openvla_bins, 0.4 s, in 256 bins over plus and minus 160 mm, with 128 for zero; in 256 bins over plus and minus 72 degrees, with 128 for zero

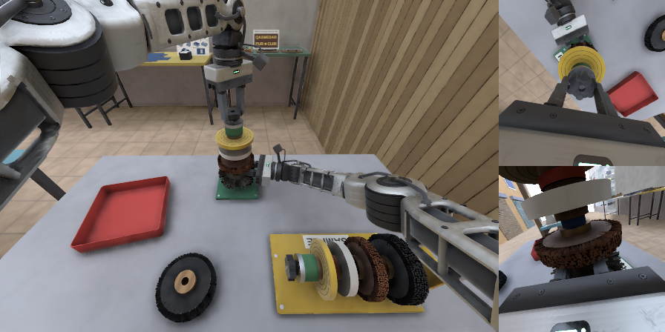R -43 2 610, -98 -12 13, 18 -65 74, 30. L -46 -147 478, 0 74 67, -71 47 -53, 46. Base. Head 0 42. Camera 512, 0 -75 -67

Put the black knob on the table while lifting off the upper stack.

128 128 128 128 128 128 0 128 126 127 128 60 68 93 128 128 128 128 128
